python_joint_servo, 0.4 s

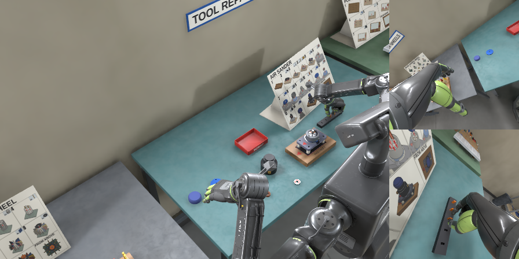R joints 95 67 -123 82 -116 83 -52, 424 -576 899, 0 -1 -100, -27 -96 1, 4, tips 15 33 124, 15 61 125, 7 44 74, -10 40 66, -21 39 60. L joints 97 88 -40 130 102 -106 44, 291 340 1248, 0 0 -100, -100 0 0, 96, tips 15 12 123, 21 -106 124, 4 -106 125, -13 -107 122, -28 -104 102. Torso joints 470. Base. Camera -199 862 2266, 55 -47 -69, -72 -69 -10
right.servo_j([1.653, 1.175, -2.142, 1.426, -2.032, 1.450, -0.906])
right.gripper.move(0.004)
right.move_thumb(0.015, 0.033, 0.124)
right.move_index(0.015, 0.061, 0.125)
right.move_middle(0.007, 0.044, 0.074)
right.move_ring(-0.010, 0.040, 0.066)
right.move_little(-0.021, 0.039, 0.060)
left.servo_j([1.685, 1.531, -0.691, 2.273, 1.788, -1.849, 0.764])
left.gripper.move(0.096)
left.move_thumb(0.015, 0.012, 0.123)
left.move_index(0.021, -0.106, 0.124)
left.move_middle(0.004, -0.106, 0.125)
left.move_ring(-0.013, -0.107, 0.122)
left.move_little(-0.028, -0.104, 0.102)
torso.move(0.470)
base.move(0.000, 0.000, 0.000)

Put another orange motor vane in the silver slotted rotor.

right.servo_j([1.638, 1.168, -2.143, 1.417, -2.032, 1.435, -0.899])
right.gripper.move(0.003)
right.move_thumb(0.015, 0.035, 0.124)
right.move_index(0.016, 0.059, 0.125)
right.move_middle(0.007, 0.043, 0.074)
